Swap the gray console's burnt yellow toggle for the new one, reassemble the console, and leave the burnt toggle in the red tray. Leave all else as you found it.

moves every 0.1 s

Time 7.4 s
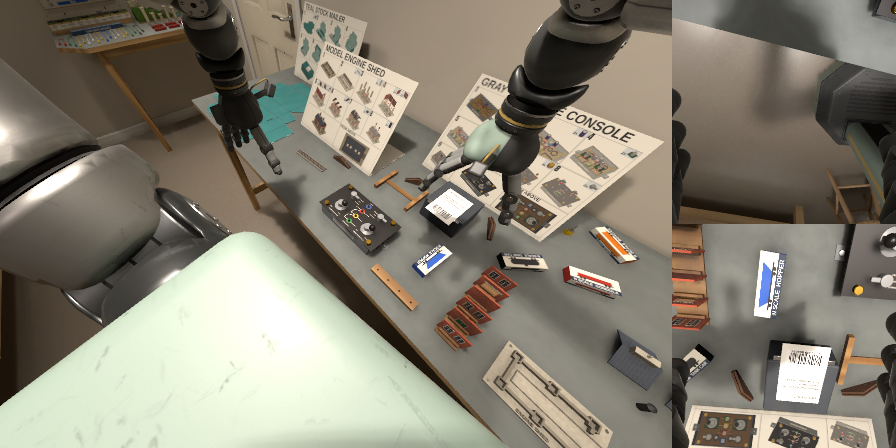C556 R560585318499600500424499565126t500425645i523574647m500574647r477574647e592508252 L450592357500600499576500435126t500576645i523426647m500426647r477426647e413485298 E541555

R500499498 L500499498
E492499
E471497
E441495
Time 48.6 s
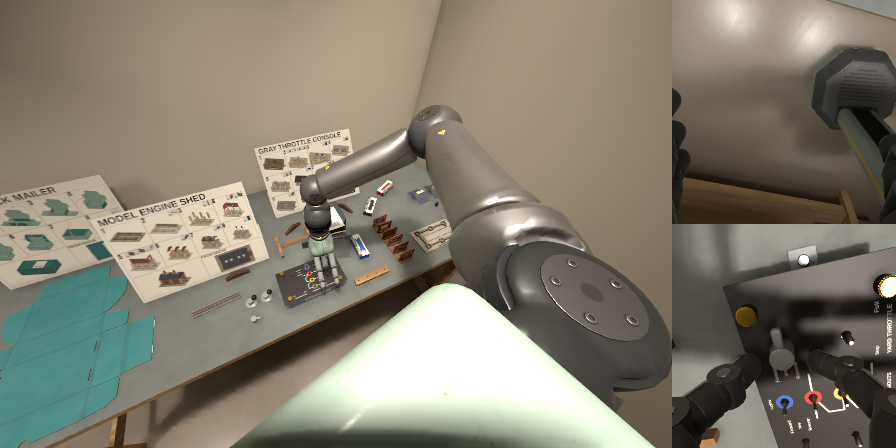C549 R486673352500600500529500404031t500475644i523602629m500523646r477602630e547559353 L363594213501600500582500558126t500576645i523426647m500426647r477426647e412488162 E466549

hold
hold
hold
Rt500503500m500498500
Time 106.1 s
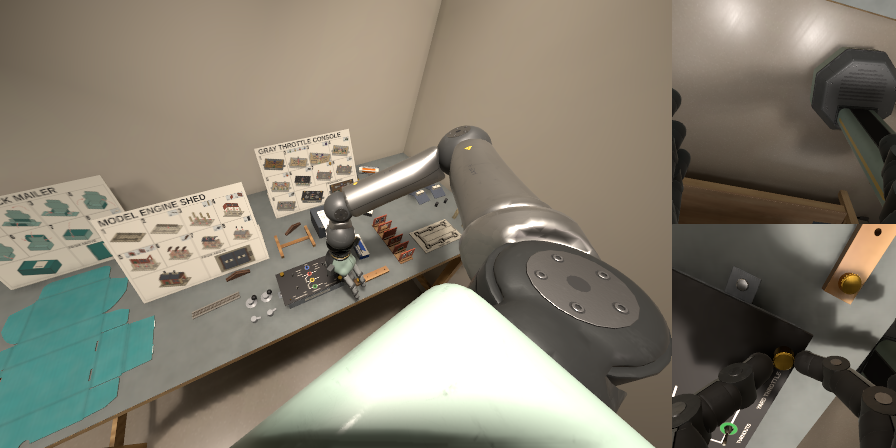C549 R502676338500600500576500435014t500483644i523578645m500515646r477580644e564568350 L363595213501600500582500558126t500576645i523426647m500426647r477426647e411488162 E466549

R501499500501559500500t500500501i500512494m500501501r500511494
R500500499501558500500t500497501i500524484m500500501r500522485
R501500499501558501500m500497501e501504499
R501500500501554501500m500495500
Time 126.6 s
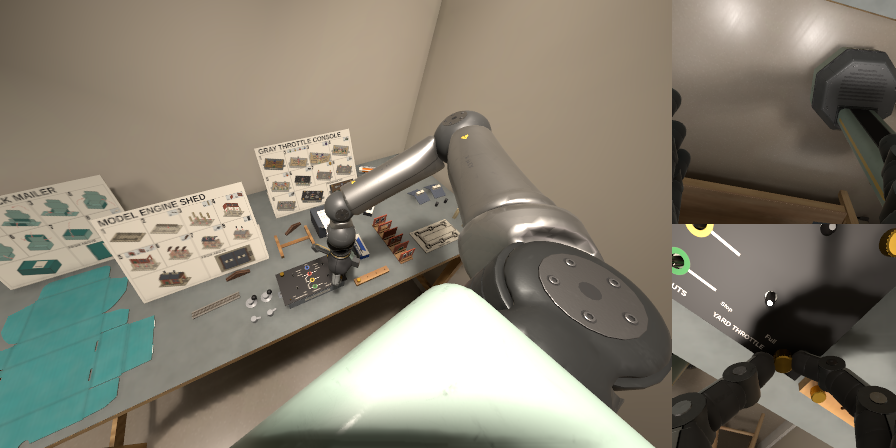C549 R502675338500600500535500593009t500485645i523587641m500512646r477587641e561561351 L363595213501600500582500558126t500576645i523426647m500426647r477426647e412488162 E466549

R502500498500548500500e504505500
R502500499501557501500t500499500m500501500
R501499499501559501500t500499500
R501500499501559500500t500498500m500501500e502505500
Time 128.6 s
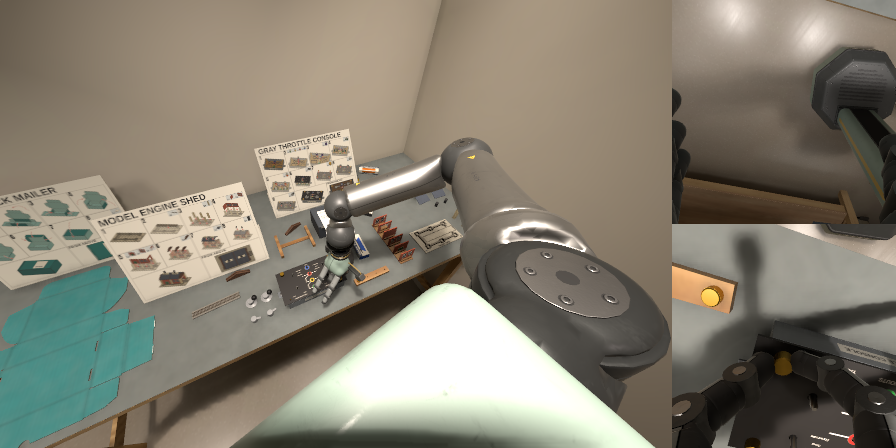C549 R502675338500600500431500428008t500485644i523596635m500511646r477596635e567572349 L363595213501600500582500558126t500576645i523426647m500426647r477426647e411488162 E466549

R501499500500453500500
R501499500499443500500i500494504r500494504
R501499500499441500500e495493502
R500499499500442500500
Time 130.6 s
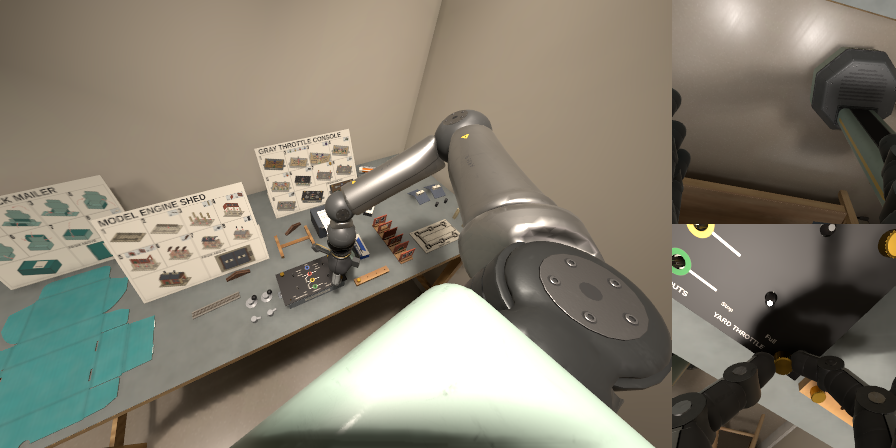C549 R502675338500600500535500594008t500486644i523583643m500511646r477584643e561560351 L363595213501600500582500558126t500576645i523426647m500426647r477426647e412488162 E466549

hold
R503495499
R504490499500502499500
R509484502500513500500
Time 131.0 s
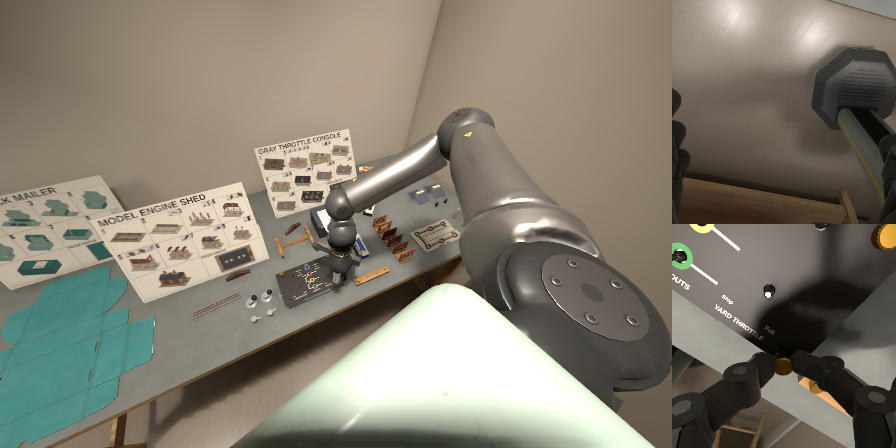C549 R503673338500600500536500593008t500486644i523583643m500511646r477584643e561559351 L363595213501600500582500558126t500576645i523426647m500426647r477426647e412488162 E466549

R516481504500526500500
R523486506500537500500
R527494507501543500500
R529498508501545500500
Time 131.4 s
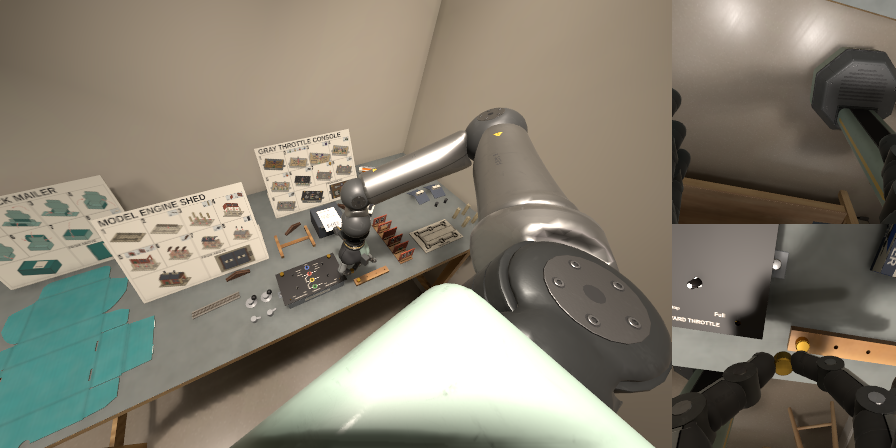C549 R513668341500600500583500556008t500486644i523583643m500511646r477584643e573558348 L363595213501600500582500558126t500576645i523426647m500426647r477426647e411488162 E466549

R529499509500547501500e531501488
R529500508500546500500e528501488
R529499507501545500500e526503486
R528499507501545500500e526502486
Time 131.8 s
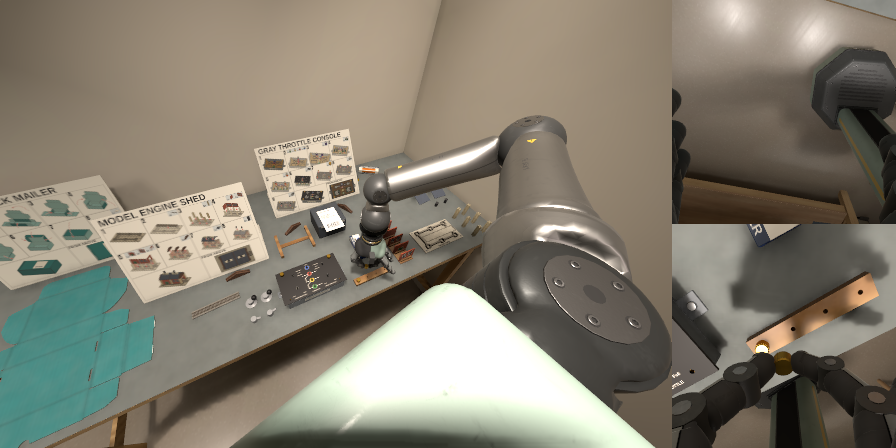C549 R526668345500600500599500489008t500486644i523583643m500511646r477584643e587559342 L363595213501600500582500558126t500576645i523426647m500426647r477426647e411488162 E466549

R528499508501546500500e524503485
R529500508501546500500e523501485
R529503507501545500500
R527511507501544500500
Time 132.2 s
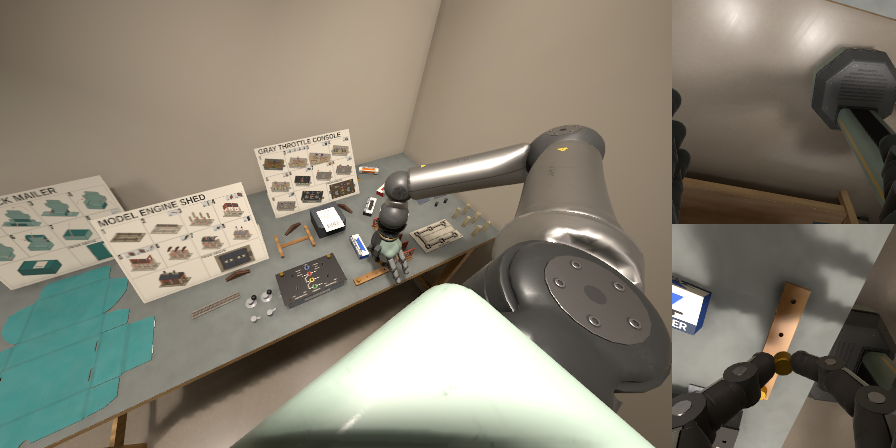C549 R538669349500600500569500428008t500486644i523583643m500511646r477584643e598560335 L363595213501600500582500558126t500576645i523426647m500426647r477426647e411488162 E466549

R523518506500538500500
R516522504500525500500
R508522502501512500500
R502514500
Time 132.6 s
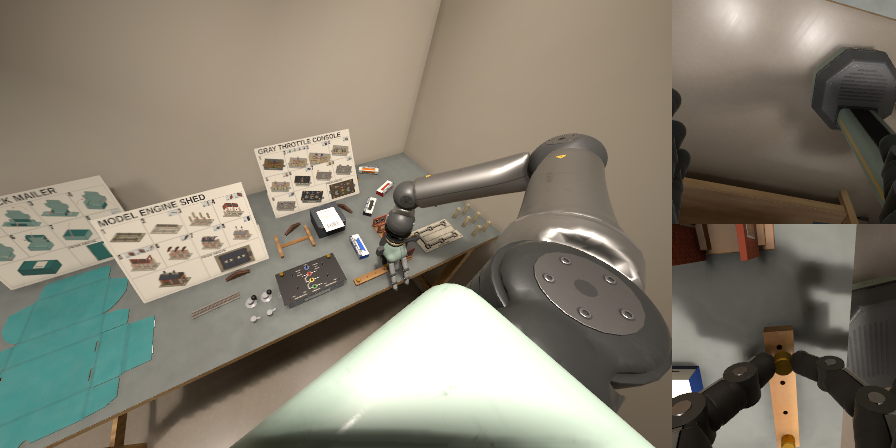C549 R543678351500600500543500410008t500486644i523583643m500511646r477584643e600563334 L363595213501600500582500558126t500576645i523426647m500426647r477426647e411488162 E466549

hold
R500499498500500500500
hold
hold
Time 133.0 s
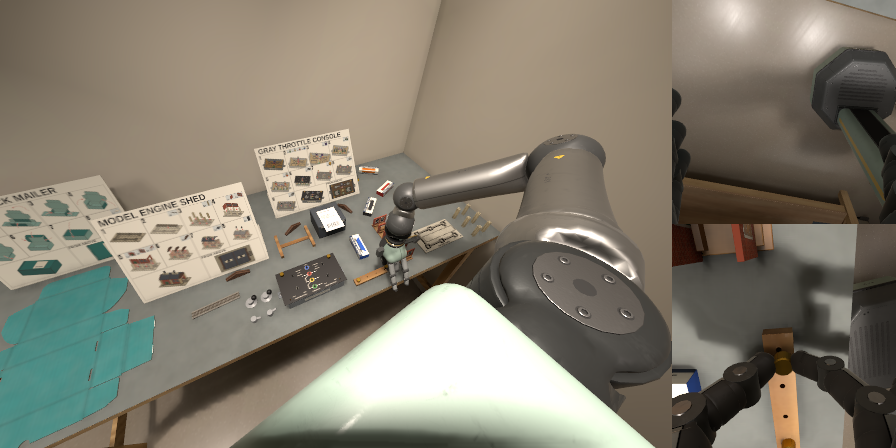C549 R543679351500600500542500409008t500486644i523583643m500511646r477584643e600563334 L363595213501600500582500558126t500576645i523426647m500426647r477426647e411488162 E466549

hold
hold
hold
R499499499
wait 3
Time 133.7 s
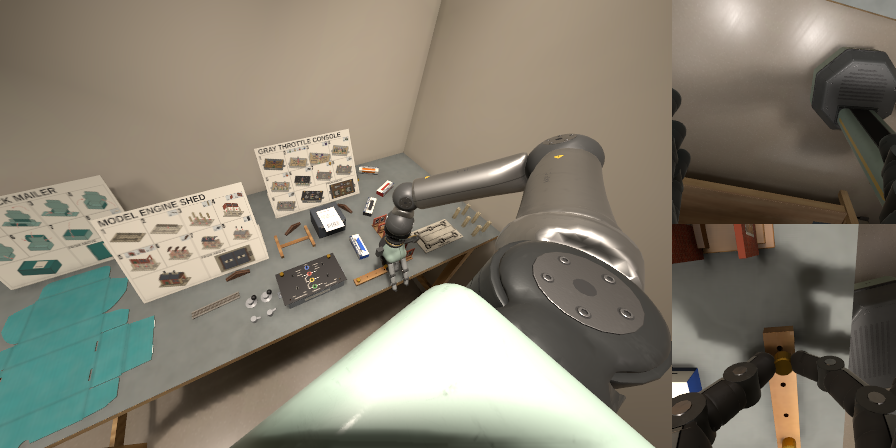C549 R543679351500600500542500409008t500486644i523583643m500511646r477584643e599563334 L363595213501600500582500558126t500576645i523426647m500426647r477426647e411488162 E466549

R500502500
R500504501
R501504501
R501503500
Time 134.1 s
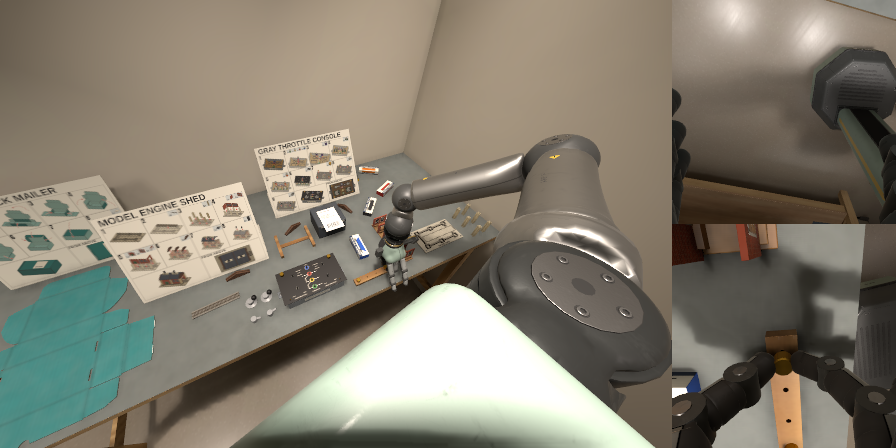C549 R543680352500600500542500409008t500486644i523583643m500511646r477584643e599563335 L363595213501600500582500558126t500576645i523426647m500426647r477426647e411488162 E466549

hold
hold
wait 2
R500503499
R500505499t500508497i500499500m500487494r500504497
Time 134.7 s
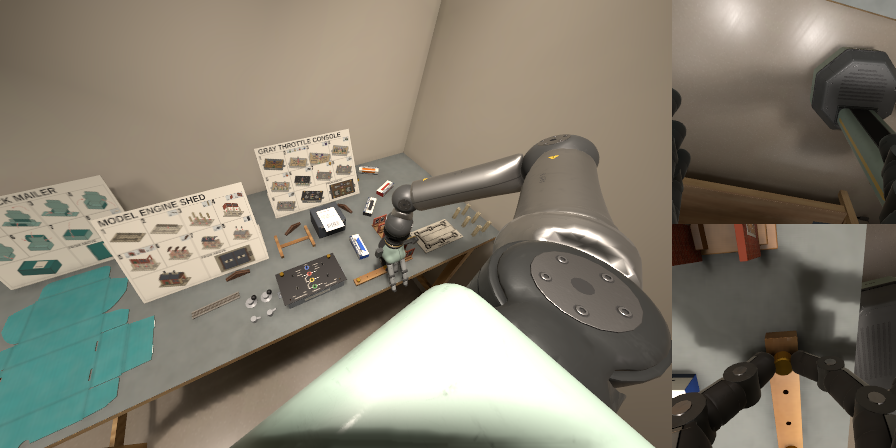C549 R543681352500600500542500409008t500486644i523583643m500511646r477584643e598564335 L363595213501600500582500558126t500576645i523426647m500426647r477426647e411488162 E466549

R501504499t500503499m500495498r500502499
Rt500499500i500501500m500501500r500501500
Ri500501500
Rt500499500
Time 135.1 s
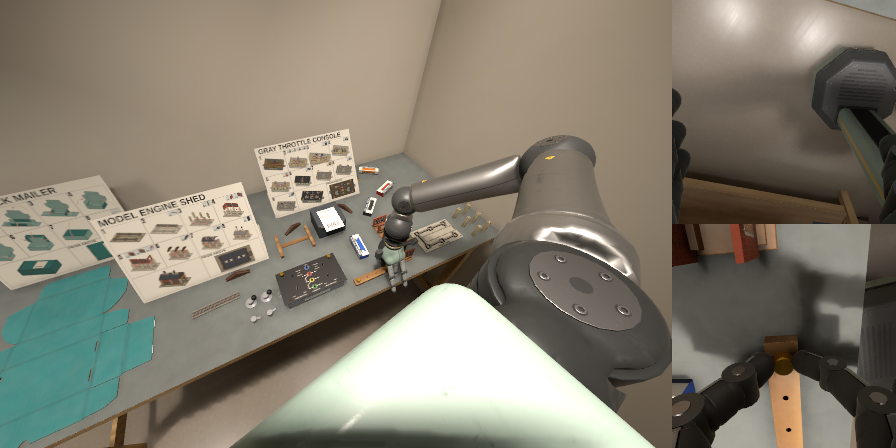C549 R543682352500600500542500409011t500484645i523584643m500513647r477584643e598564335 L363595213501600500582500558126t500576645i523426647m500426647r477426647e411488162 E466549

Rt500499500m500501500
Rt500497500i500503498m500503500r500503498
Rt500497500m500504500
Ri500504497m500503500r500504498
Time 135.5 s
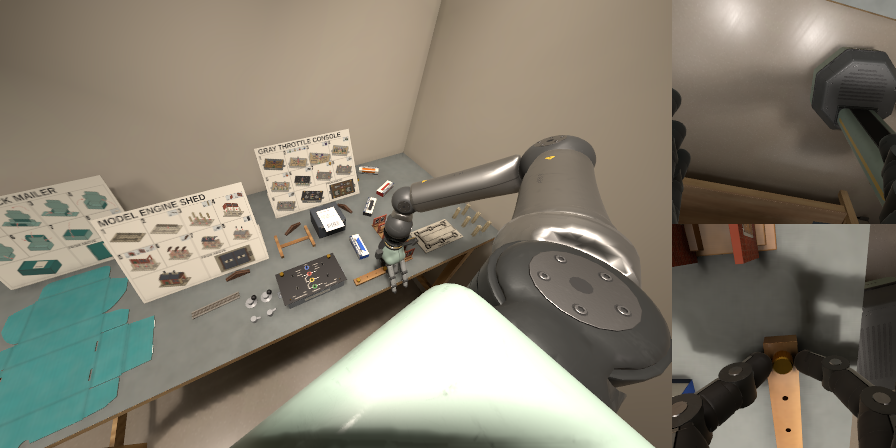C549 R543682352500600500542500409016t500482645i523585642m500515647r477585642e598564335 L363595213501600500582500558126t500576645i523426647m500426647r477426647e411488162 E466549

Rt500499500i500508495r500507495
Ri500511492r500510493
Ri500512491r500510493
Ri500509493r500508494
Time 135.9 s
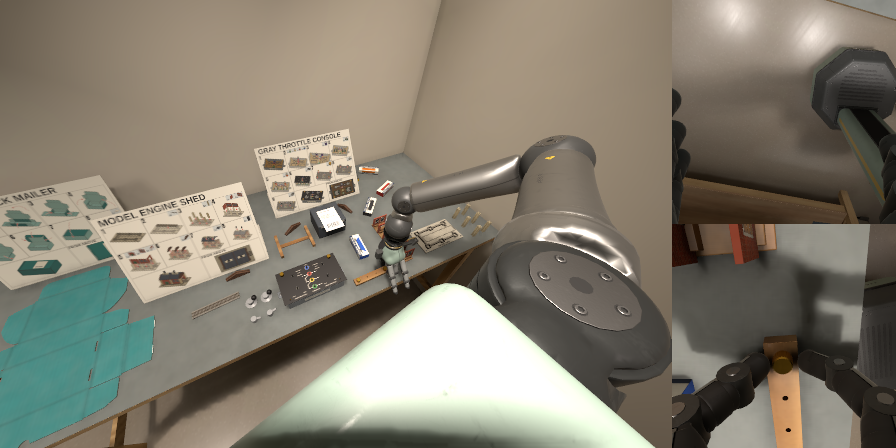C549 R543682352500600500542500409018t500481645i523595635m500517647r477593637e598564335 L363595213501600500582500558126t500576645i523426647m500426647r477426647e411488162 E466549

Ri500507494
Rr500504497
R500496499i500503498
R499484499500501500500r500504497
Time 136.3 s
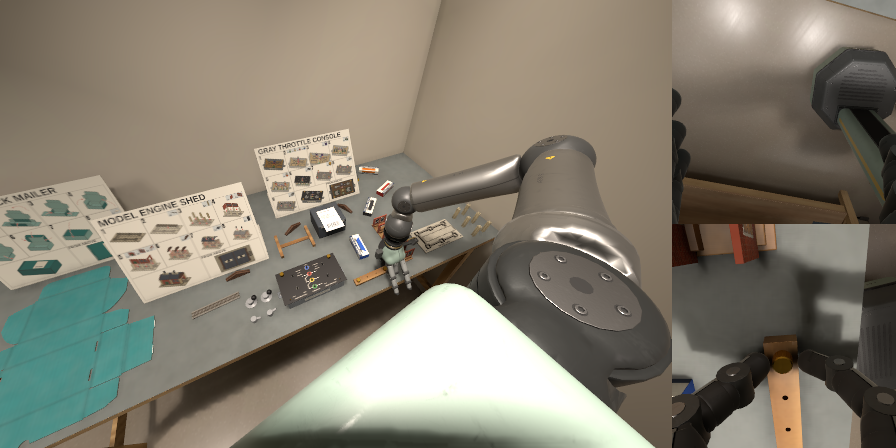C549 R543682352500600500542500409018t500481645i523601630m500517647r477597634e598564335 L363595213501600500582500558126t500576645i523426647m500426647r477426647e411488162 E466549

R495472499500505500500t500498500m500502500r500504496
R483468498500517500500t500497500m500503500r500504496
R468471496500530500500
R457482495501540500500r500502498
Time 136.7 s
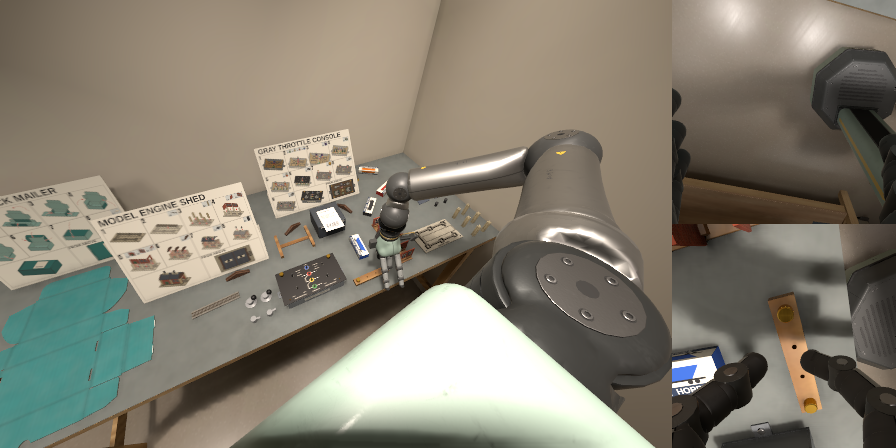C549 R538671351500600500525500403022t500480645i523603629m500519647r477598633e596561336 L363595213501600500582500558126t500576645i523426647m500426647r477426647e411488162 E466549

R452494495501546500500e459500526
R450500494500548500500e455501526
R450500494501549501500r500505495e454504522
R451499494501550501500e453507518
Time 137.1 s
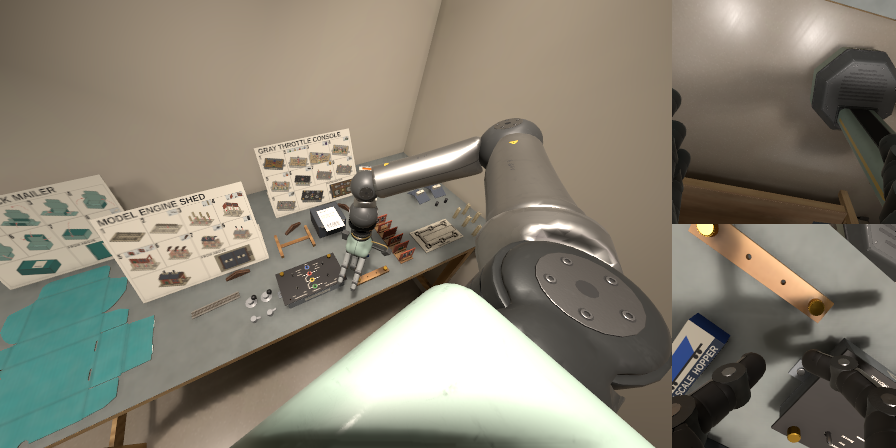C549 R517668349500600500458500409024t500478645i523603629m500520647r477597634e578562346 L363594213501600499582500558126t500576645i523426647m500426647r477426647e412488162 E466549

R451499494501549501500e454507515
R451500494501549501500e452509512
R450500494500549501500e451509509
R451500494500549501500
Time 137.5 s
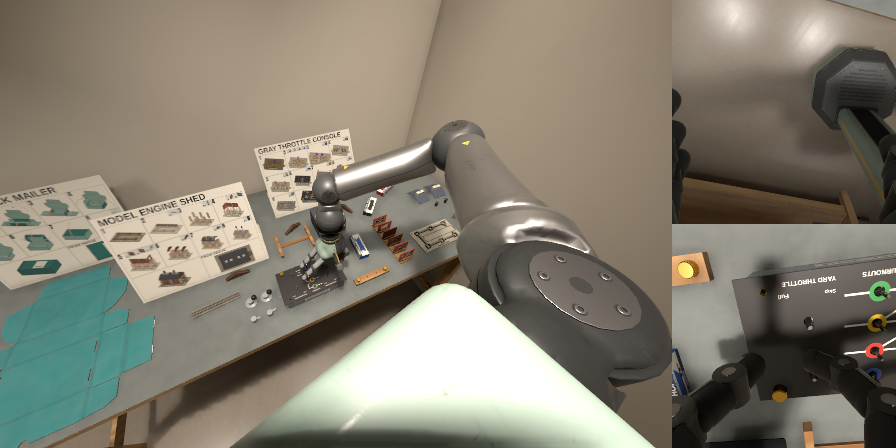C549 R492668346500600500404500471024t500478645i523603629m500520647r477598633e557565352 L363594213501600500582500558126t500576645i523426647m500426647r477426647e412488162 E466549

R452499494501548501500
R452499494501548501500e452510499
R452500494501548501500e449502497
R451500494501549501500e451501495
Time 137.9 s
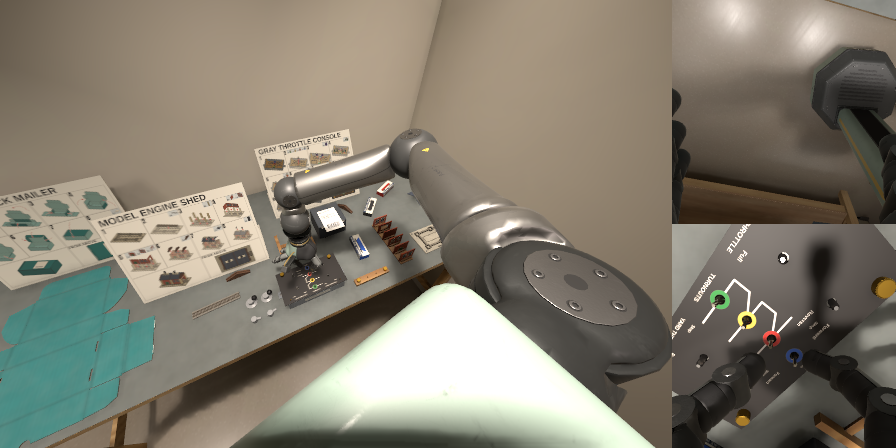C549 R473669344500600500406500534024t500478645i523603629m500520647r477598633e537569351 L363595213501600500582500558126t500576645i523426647m500426647r477426647e412488162 E466549

R453499494501547501500e456506492
R462498495501539501500
R473499496500529501500
R487500498500516501500
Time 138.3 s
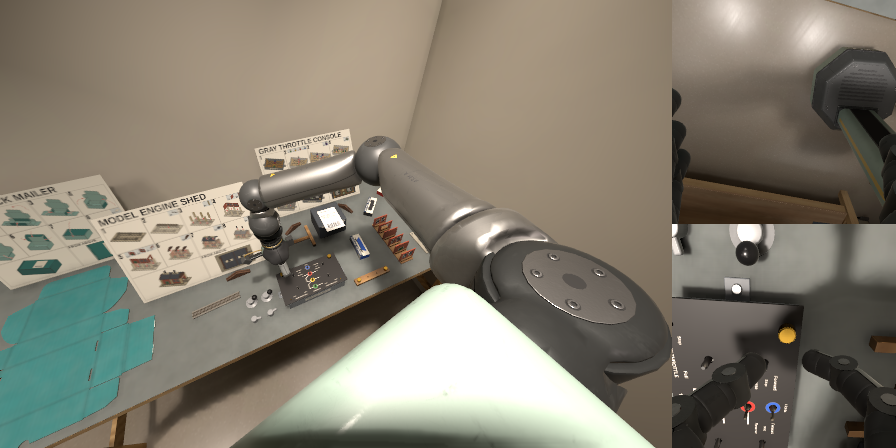C549 R454668342501600500449501586024t500478645i523603629m500520647r477598633e521572348 L363595213501600500582500558126t500576645i523426647m500426647r477426647e412488162 E466549

hold
hold
hold
hold
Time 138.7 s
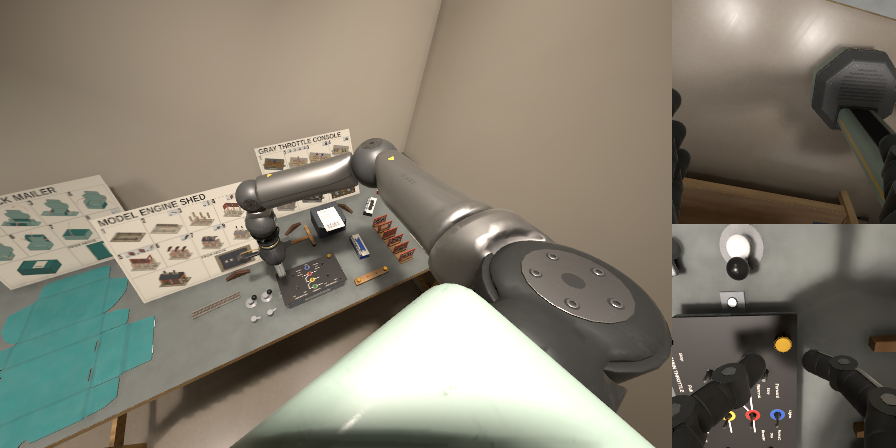C549 R452668342500600500453500588024t500478645i523603629m500520647r477598633e520572348 L363595213501600500582500558126t500576645i523426647m500426647r477426647e412488162 E466549

hold
hold
R502500500
hold
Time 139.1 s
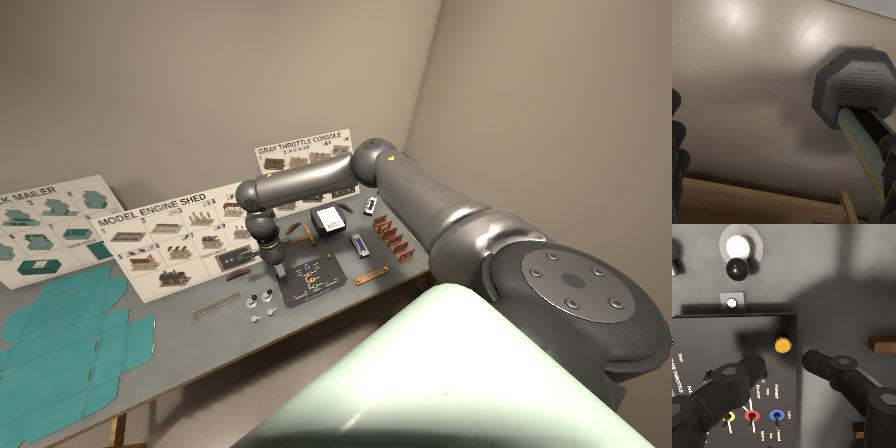C549 R453668342500600500453500588024t500478645i523603629m500520647r477598633e520572348 L363595213501600500582500558126t500576645i523426647m500426647r477426647e412488162 E466549

hold
R502499500
hold
R502503500m500499500
R502510499t500504499i500498501m500493498r500504497
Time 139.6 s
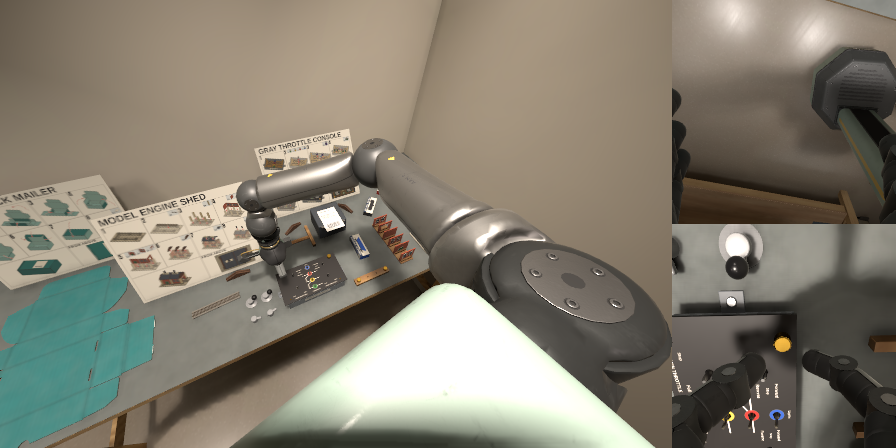C549 R453669342500600500453500588024t500478645i523603629m500520647r477598633e520573348 L363595213501600500582500558126t500576645i523426647m500426647r477426647e412488162 E466549

R502515499t500501500i500500499m500498500r500505496
R502514499t500503500i500500499m500496499
R502510499t500507498i500498502m500491497r500499500
Rt500501500i500500501m500501500r500501499
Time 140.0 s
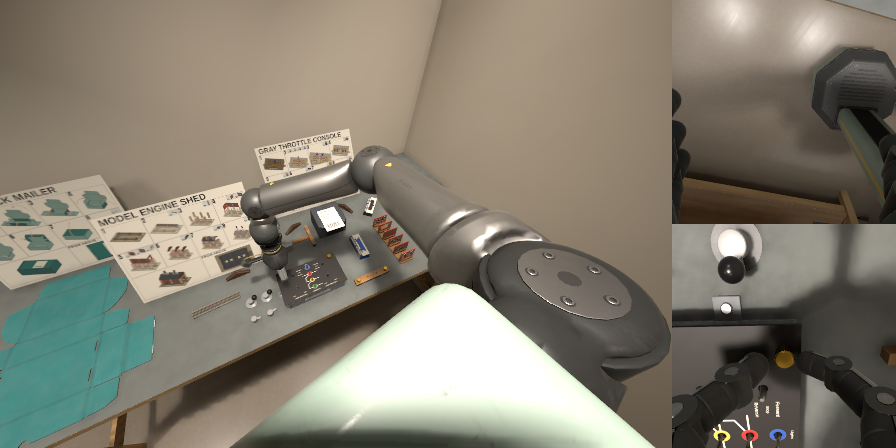C549 R453675341500600500453500588018t500480645i523602629m500516646r477601630e520576347 L363595213501600500582500558126t500576645i523426647m500426647r477426647e412488162 E466549

Rm500503501r500502498
Rt500499501i500501499m500504502
Rt500503501i500501499m500502501
hold
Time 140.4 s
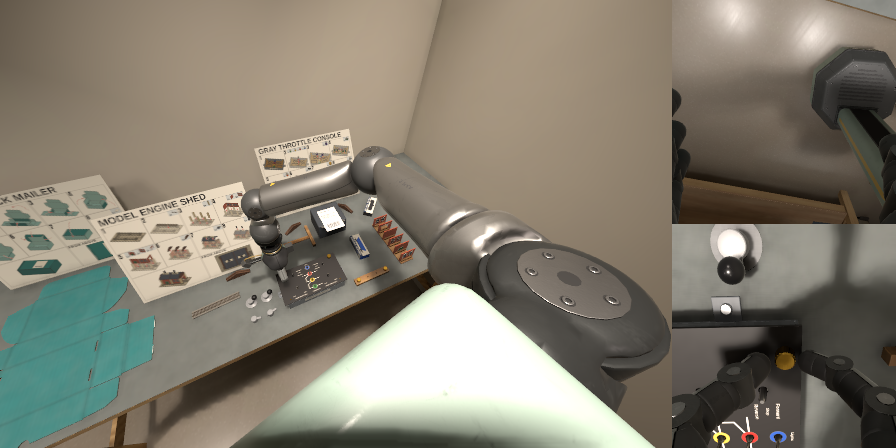C549 R453675341500600500453500588018t500482645i523600631m500517647r477600632e520576347 L363595213501600500582500558126t500576645i523426647m500426647r477426647e412488162 E466549

Rt500504500
Rt500505500
Rt500505500
Rt500501500m500498500
Rt500503498i500501499m500493498r500501499
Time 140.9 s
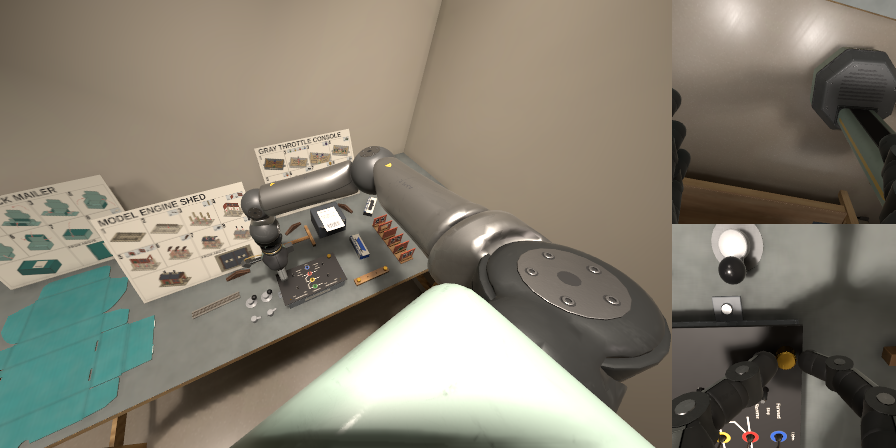C549 R453675341500600500453500588013t500487645i523601631m500517647r477600631e520576347 L363595213501600500582500558126t500576645i523426647m500426647r477426647e412488162 E466549

Rt500507496i500498502m500486495r500498501
Rt500512494i500495504m500482492r500495504
Ri500493506r500494505
Rt500512495i500492506m500484493r500495504
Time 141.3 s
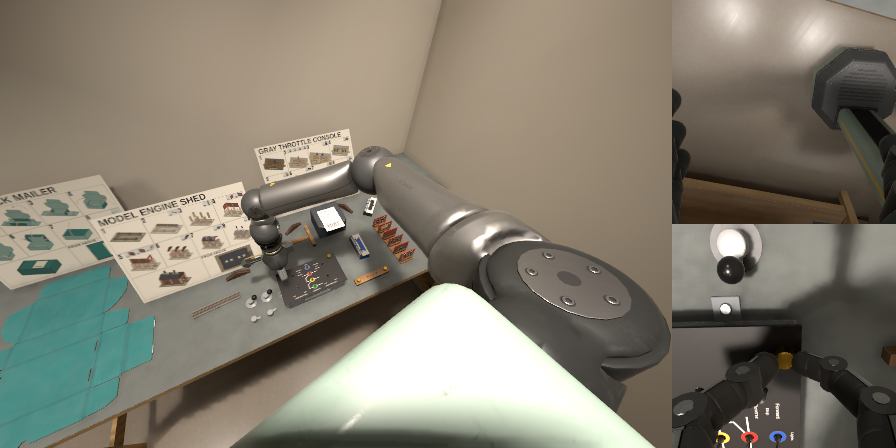C549 R453675341500600500453500588008t500487644i523596635m500513645r477594637e520576347 L363595213501600500582500558126t500576645i523426647m500426647r477426647e412488162 E466549

Ri500493505r500497502
Ri500494504r500497502
Ri500495503
R501500500500496500500i500496503r500497502
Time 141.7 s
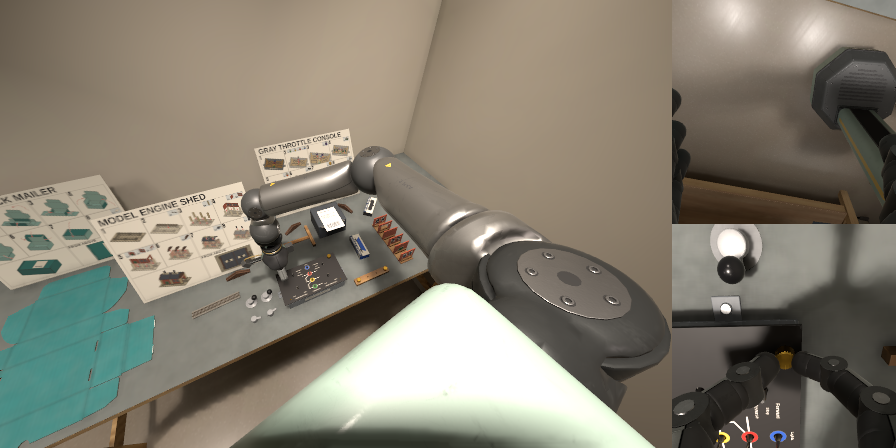C549 R453675341500600500453500588008t500488644i523589640m500513645r477590639e520576347 L363595213501600500582500558126t500576645i523426647m500426647r477426647e412488162 E466549

R501500500500476499500i500496502
R501499500500455499500e493488500
R500499501500446500500i500499500
R500499501500445500500i500498501
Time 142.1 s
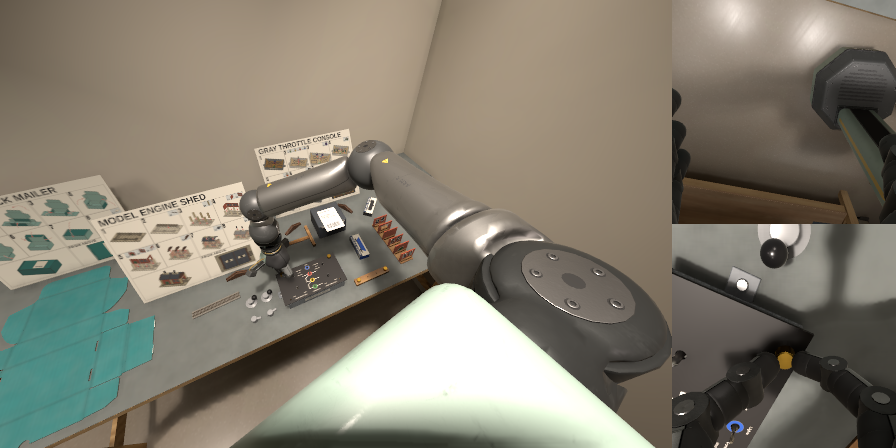C549 R453675342500600500413500550007t500488644i523585642m500513645r477588641e518572347 L363595213501600500582500558126t500576645i523426647m500426647r477426647e412488162 E466549

R501499500500443500500i500496502e491485500
R501499500499443499500
R500499500499443499500
R501500500500445499500t500508497i500498501m500489496
